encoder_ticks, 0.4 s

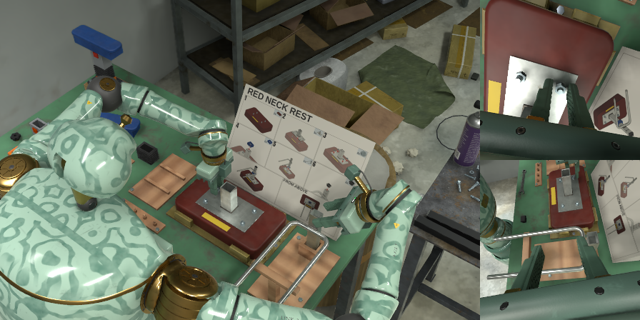R joints 66 63 -41 90 -97 115 -104, 470 -295 261, -7 74 -67, 100 9 -1, 47. L joints 103 16 -117 84 -103 77 138, 513 70 69, 1 -1 -100, 100 7 1, 21. Torso joints 324. Base. Camera -290 -664 1298, 54 44 -72, 61 -79 -2
2803,2760,1580,3072,946,3358,862,47,3221,2225,722,3004,871,2924,3614,21,324,0,0,2048

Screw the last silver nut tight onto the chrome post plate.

2803,2759,1579,3072,946,3359,862,47,3221,2225,722,3003,872,2925,3613,0,324,0,0,2048
